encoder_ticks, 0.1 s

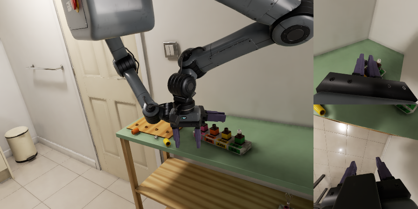R joints 61 23 -124 124 -65 -47 144, 150 -120 123, 0 0 -100, 71 -71 0, 60. L joints 21 19 -104 79 58 -11 -142, 376 -51 120, 82 -53 -21, -54 -84 0, 14. Torso joints 657. Base. Camera -231 -683 538, 42 83 -36, 86 -50 -14
2739,2313,638,3463,1304,1510,3683,60,2282,2268,862,2948,2713,1928,435,14,657,0,0,2048

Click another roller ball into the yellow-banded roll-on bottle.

2739,2314,638,3463,1305,1509,3682,60,2248,2206,864,2807,2767,2057,486,0,657,0,0,2048
